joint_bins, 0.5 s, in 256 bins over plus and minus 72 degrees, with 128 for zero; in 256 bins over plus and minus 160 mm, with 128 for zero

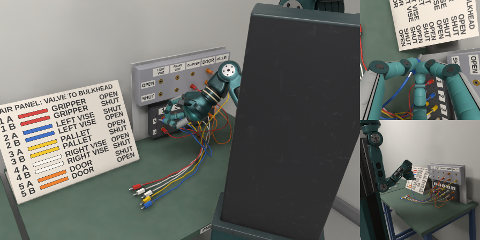R joints -48 -8 134 50 -112 33, 185 340 222, 9 82 -57, 89 19 41, 0, tips 0 -12 149, 0 0 146, -10 6 151. Torso joints 827. Base. Camera -675 63 739, 83 23 -50, 29 -96 5

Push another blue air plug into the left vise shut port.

124 149 125 102 141 176 12 128 131 126 124 126 125 133 126 124 128 128 128 128
